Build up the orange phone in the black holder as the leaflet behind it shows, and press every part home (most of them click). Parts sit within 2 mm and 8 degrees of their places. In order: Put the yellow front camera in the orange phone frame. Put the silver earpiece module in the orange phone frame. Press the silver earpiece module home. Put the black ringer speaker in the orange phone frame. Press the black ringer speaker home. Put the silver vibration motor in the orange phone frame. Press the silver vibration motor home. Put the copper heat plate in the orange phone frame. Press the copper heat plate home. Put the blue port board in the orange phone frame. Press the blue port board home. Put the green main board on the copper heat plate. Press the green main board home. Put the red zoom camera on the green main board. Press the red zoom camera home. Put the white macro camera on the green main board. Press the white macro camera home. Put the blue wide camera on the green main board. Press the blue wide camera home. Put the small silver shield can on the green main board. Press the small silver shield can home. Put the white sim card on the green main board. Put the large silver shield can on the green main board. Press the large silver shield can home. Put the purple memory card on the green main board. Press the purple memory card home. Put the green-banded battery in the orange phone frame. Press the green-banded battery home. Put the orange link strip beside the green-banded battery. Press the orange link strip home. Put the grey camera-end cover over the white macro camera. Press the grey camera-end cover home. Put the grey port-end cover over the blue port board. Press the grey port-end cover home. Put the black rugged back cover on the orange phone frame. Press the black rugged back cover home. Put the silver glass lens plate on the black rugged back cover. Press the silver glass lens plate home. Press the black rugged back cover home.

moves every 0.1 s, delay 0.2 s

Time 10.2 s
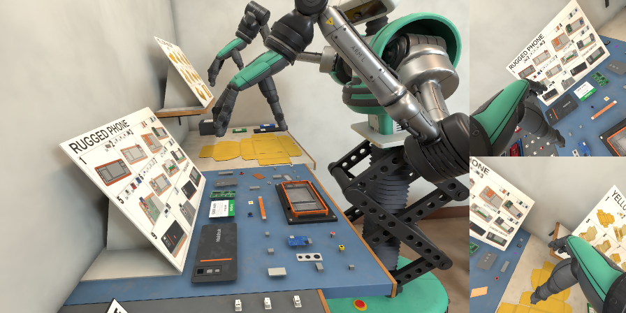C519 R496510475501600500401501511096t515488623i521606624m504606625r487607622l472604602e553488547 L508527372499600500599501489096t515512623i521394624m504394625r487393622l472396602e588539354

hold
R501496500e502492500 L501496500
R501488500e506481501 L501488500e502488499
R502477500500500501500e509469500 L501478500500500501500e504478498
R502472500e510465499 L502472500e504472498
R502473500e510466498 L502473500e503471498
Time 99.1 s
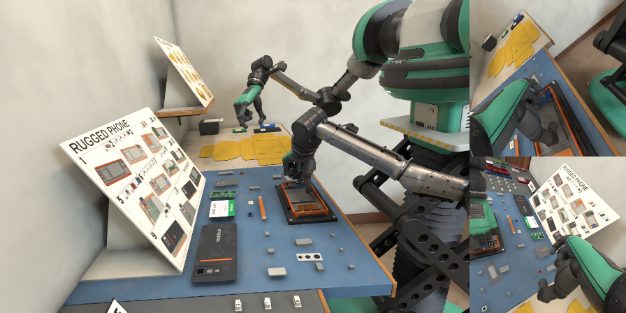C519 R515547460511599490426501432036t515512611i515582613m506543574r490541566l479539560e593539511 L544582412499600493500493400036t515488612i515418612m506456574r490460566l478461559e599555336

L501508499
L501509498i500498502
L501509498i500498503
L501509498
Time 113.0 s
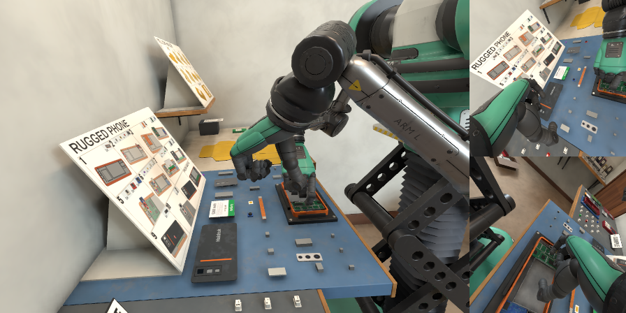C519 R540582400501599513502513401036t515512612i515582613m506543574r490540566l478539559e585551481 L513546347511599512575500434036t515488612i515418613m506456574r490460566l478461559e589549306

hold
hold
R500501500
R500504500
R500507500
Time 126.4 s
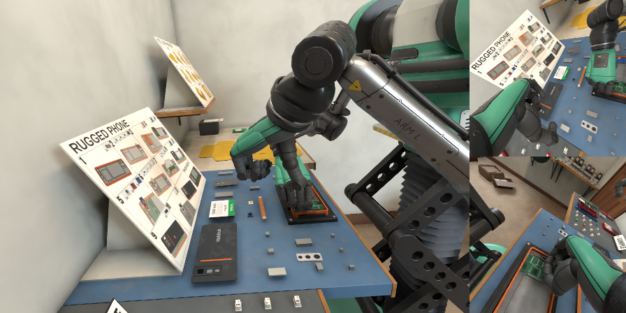C519 R538584389516599500501500400000t518540606i519552608m507543574r490541565l479539560e582553473 L513546347511599512575500434036t515488612i515418613m506456574r490460566l478461559e589549306

Rm500500497
Ri500498500m500500497r500500497l501500497
R501508501m500500497
hold
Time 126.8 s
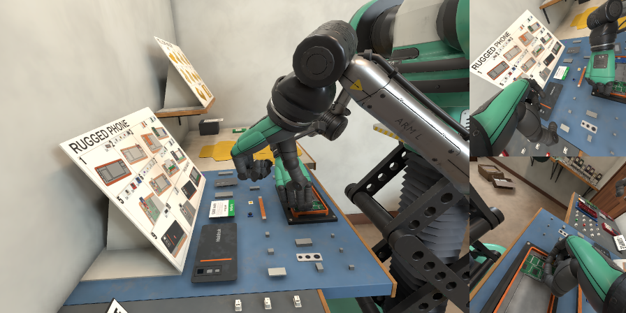C519 R538585389516599500501500400000t518539605i519551607m507543571r490541562l479539557e582553473 L514546347511599512575500434036t515488612i515418613m506456574r490460566l478461559e589549306

hold
hold
R501498507t500501501i500499500l500501500
R502490514t500498501i500504501m500500502r500500502l500500501
R502488526t500495501i499508501m499500505l500500503
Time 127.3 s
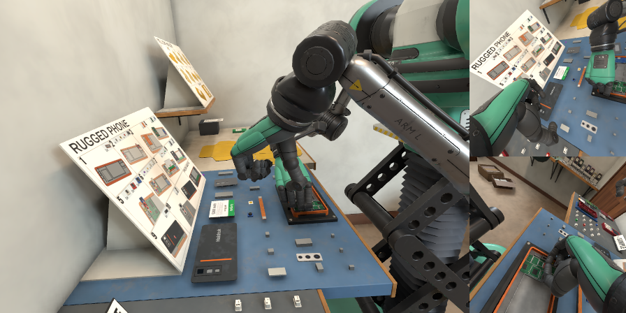C519 R539584389516599501501500400000t518539605i519551607m507543569r490541561l479540556e582553474 L514546346511599512575500434036t515488612i515418613m506456574r490460566l478461559e589549306

R504492538t500494501i499509500
R505497549m500500502r500500502
R505499555i499503500m500500501l500500501
R505500557r500500502
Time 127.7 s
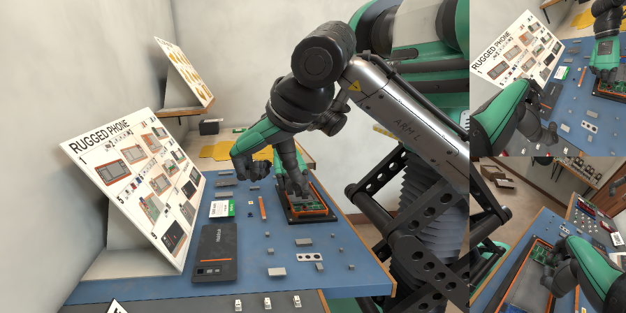C519 R539581404515599501501500400003t518533606i518560607m506543573r490540564l479540558e586549484 L513546346511599512575500434036t515488612i515418613m506456574r490460566l478461559e589549306

R505500557501500499500e524481534
R505500557e524479532
R506500558e524476530
R506501558
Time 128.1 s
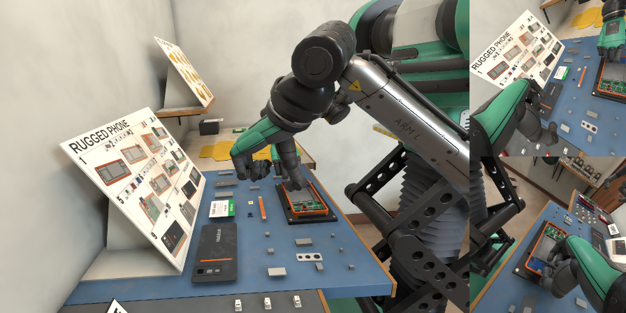C519 R541581427516599501501500400004t518533607i518561608m506543574r490540566l479540559e596541499 L513546347511599512575500434036t515488612i515418613m506456574r490460566l478461559e589549306

R505501558
R505501555
R505500550
R504500541
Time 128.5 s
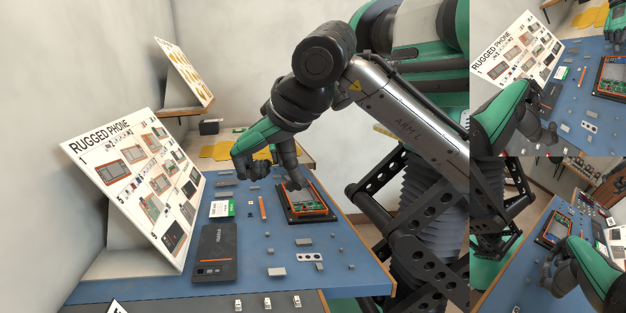C519 R542581450515599501501500400004t518533607i518561608m506543574r490540566l479540559e605530511 L513546347511599512575500434036t515488612i515418613m506456574r490460566l478461559e589549306

R503501532
R502504522
R502505515
R501504508
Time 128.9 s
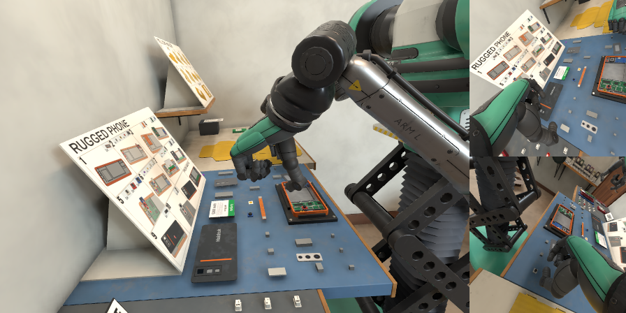C519 R543581464516599501502500400004t518533607i518561608m506543574r490540566l479540559e609524515 L513546347511599512575500434036t515488612i515418613m506456574r490460566l478461559e589549306

hold
hold
hold
R505503498
R508507497500501500500
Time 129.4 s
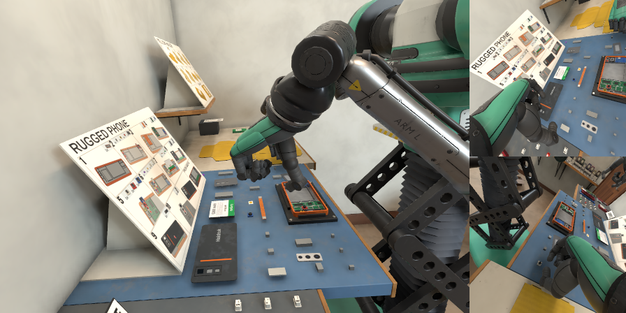C519 R543582466516599501502501400004t518533607i518561608m506543574r490540566l479540559e609524515 L513546347511599512575500434036t515488612i515418613m506456574r490460566l478461559e589549306

R509509497
R507509498
R504508498
R502506499
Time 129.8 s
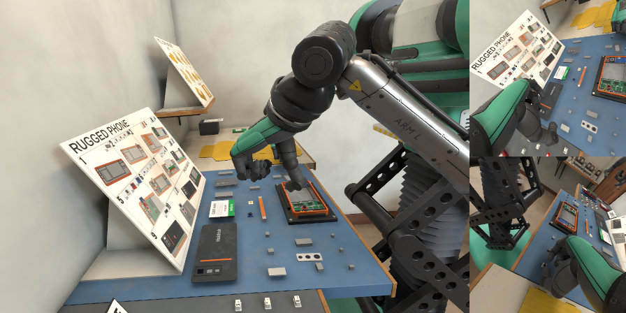C519 R546585465516599501501501400004t518533607i518561608m506543574r490540566l479540559e612524515 L513546347511599512575500434036t515488612i515418613m506456574r490460566l478461559e589549306

R501503500
R500501500
hold
R500500500
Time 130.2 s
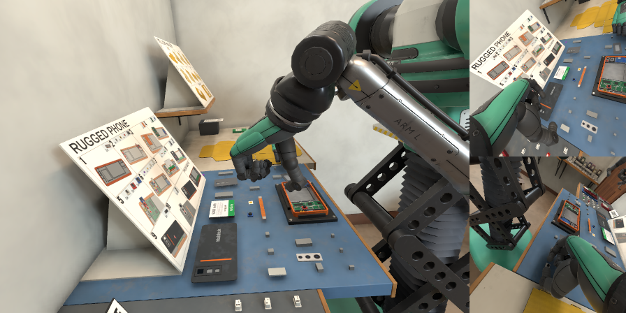C519 R547587465516599501501501400004t518533607i518561608m506543574r490540566l479540559e612524514 L513546347511599512575500434036t515488612i515418613m506456574r490460566l478461559e589549306

Rt500503500i500498501
Rt500505500i501495501
Ri501495500
Ri501494500
Rt500499500
Rt500499498i500497498m500500499r500500499
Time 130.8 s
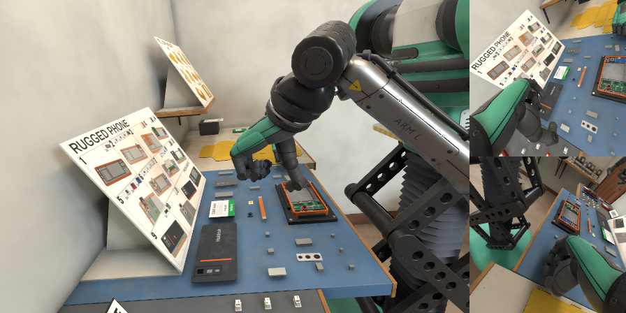C519 R547587465516599501501501400000t518537607i519557608m506543574r490540566l479540559e612525514 L513546347511599512575500434036t515488612i515418613m506456574r490460566l478461559e589549306

Rt500500498m500500497r500500497l500500498
R500498500t500503498i500497498
R500495500m500500497r500500497l500500497
R500492500m500500497
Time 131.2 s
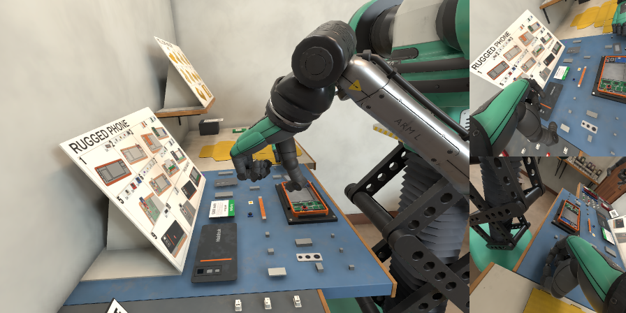C519 R547587465516599501501501400000t518535606i519555608m506543572r491540564l479540558e612524514 L513546347511599512575500434036t515488612i515418613m506456574r490460566l478461559e589549306

R501490500r499501498
R500488500
R500488500
R500492500
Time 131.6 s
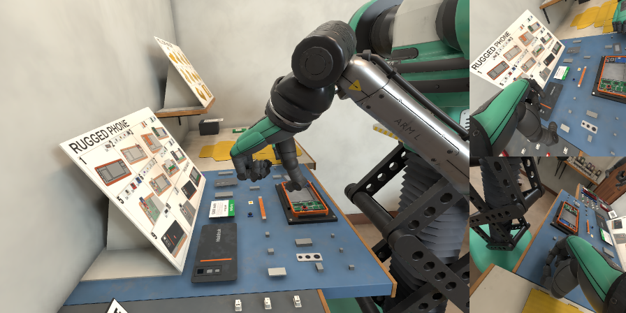C519 R547584465516599501501501400000t517535606i519555608m506543569r490541561l478540556e613523515 L513546347511599512575500434036t515488612i515418613m506456574r490460566l478461559e589549306

hold
hold
hold
R500495493
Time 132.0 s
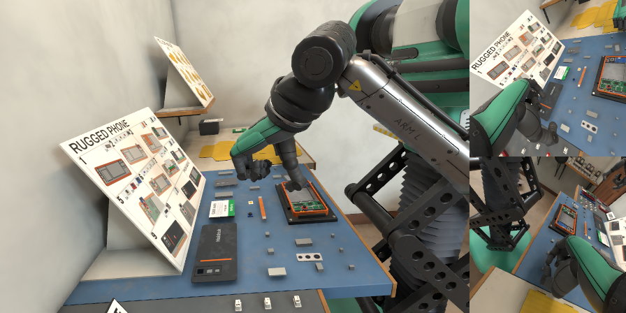C519 R547581465516599501501501400000t517535606i519555608m506543569r490541561l478540556e613522516 L513546347511599512575500434036t515488612i515418613m506456574r490460566l478461559e589549306

R499491485
R497491472
R496495460500501501500
R495499449
R495500443
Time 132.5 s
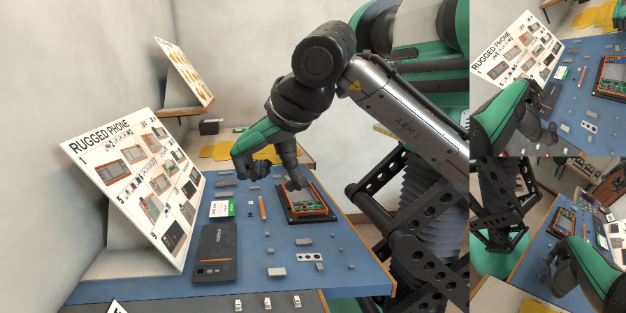C519 R546578457516599501501501400000t517535606i519555608m506543569r490541561l478540556e609525514 L513546347511599512575500434036t515488612i515418613m506456574r490460566l478461559e589549306

R495500441
R495500441e477534470
R496501440
R496501440
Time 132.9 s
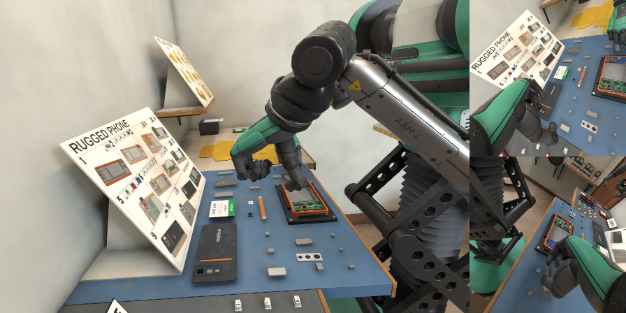C519 R545579434516599502500502400000t517535606i519555608m506543569r490541561l478540556e600537505 L513546347511599511575500434036t515488612i515418613m506456574r490460566l478461559e589549306

R495501441
R495500442499500501500
R496500447
R497501453
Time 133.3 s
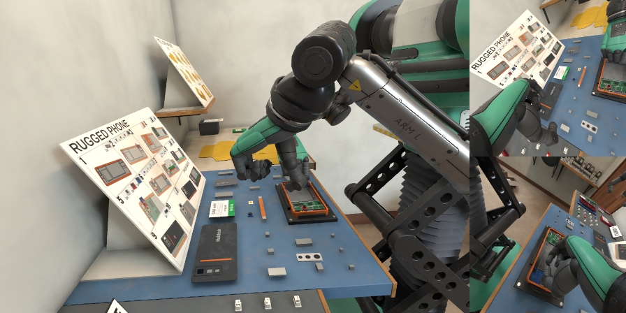C519 R544580410516599502500502400000t517535606i519555608m506543569r490541561l478540556e589548489 L513546347511599511575500434036t515488612i515418613m506456574r490460566l478461559e589549306

R498502463
R498502472
R498503482
R499505488
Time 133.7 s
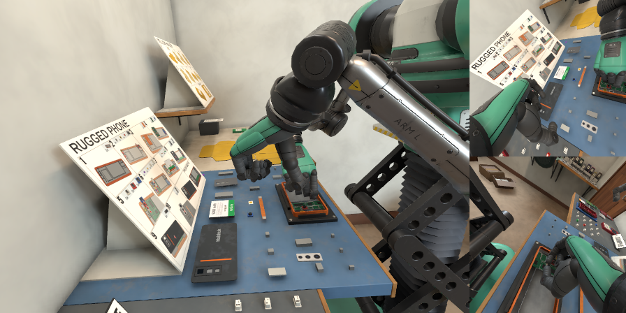C519 R543581392515599501500501400000t517535606i519555608m506543569r490541561l478540556e583552477 L513546346511599512575500434036t515488612i515418613m506456574r490460566l478461559e589549306

hold
hold
R500500500
hold
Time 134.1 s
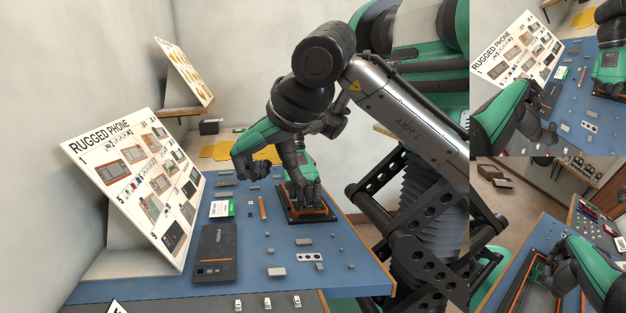C519 R543582388515599501500501400000t517535606i519555608m506543569r490541561l478540556e583552475 L513546346511599512575500434036t515488612i515418613m506456574r490460566l478461559e589549306

hold
R499503501500501500500
R498506503500502500500
R498507503500503499500
R498505502t501502499l501501499
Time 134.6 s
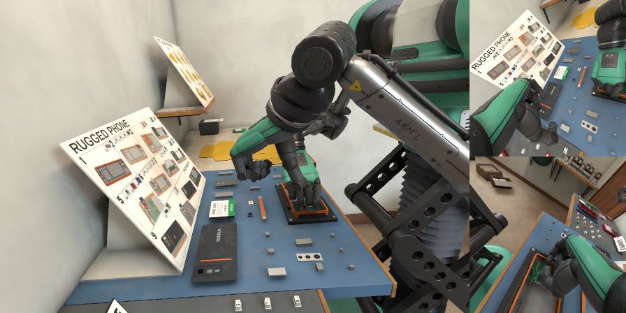C519 R543583388515599500499501400000t517535606i519555608m506543569r490541561l478540556e583552475 L513546346511599512575500434036t515488612i515418613m506456574r490460566l478461559e589549306

R499503500
hold
hold
hold
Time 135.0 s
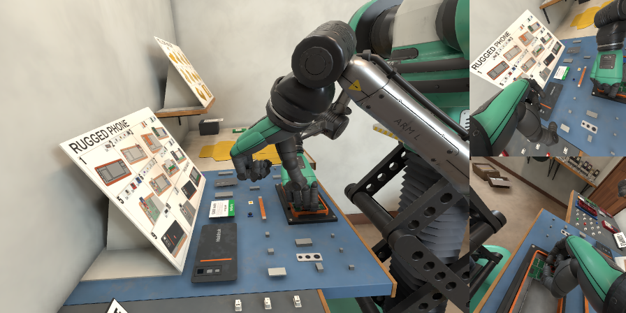C519 R542585389516599500497501400000t518535606i519555608m506543569r490541561l479541555e584553476 L513546347511599512575500434036t515488612i515418613m506456574r490460566l478461559e589549306

Rt500501500i500499499
Rt499500500i500500501
Rt500499500i500501500
Rt500498500i500502500
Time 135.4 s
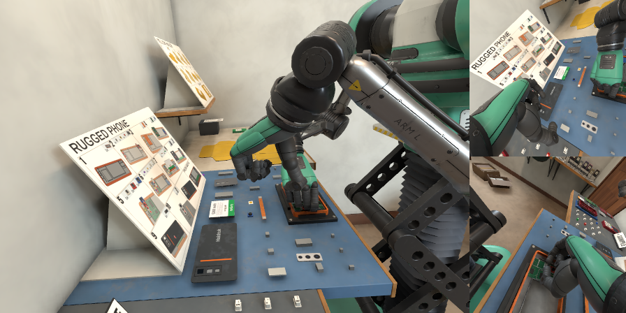C519 R542585389516599500497501400000t518535606i519555608m506543569r490541561l479541555e584553476 L513546347511599512575500434036t515488612i515418613m506456574r490460566l478461559e589549306

Rt501497500i500503500
Rt500498500i499506500m500500502r500500502l500500502
Rt499500500r500499503
Rt500501500m500500502r500500502
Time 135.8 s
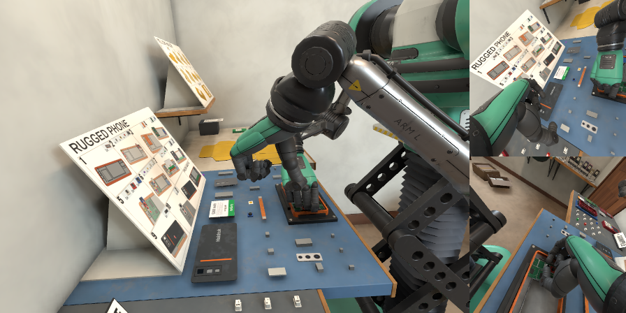C519 R542585389516599500497501400003t518532606i519558608m506543569r490541561l479541555e584553476 L513546347511599512575500434036t515488612i515418613m506456574r490460566l478461559e589549306

R500499500t500501500m500500502r500500501l500499501
R500497500
R500495500i500501500
R500492500i500500499m500500501r500499501l501500501
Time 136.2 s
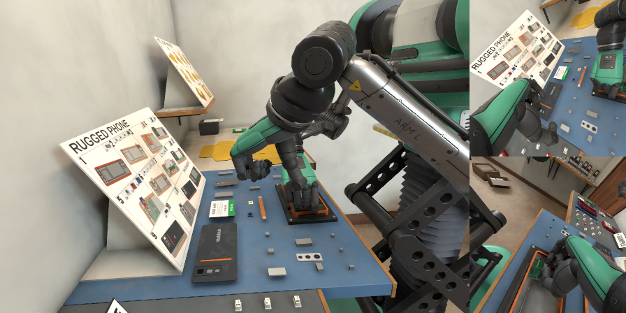C519 R542584389516599500497501400004t518533606i518561608m506543572r490541563l478540557e584552476 L513546347511599512575500434036t515488612i515418613m506456574r490460566l478461559e589549306

R500493500m500500502r500500502e501502498
Ri500499500r500500502l500500501
Rl500500501
hold
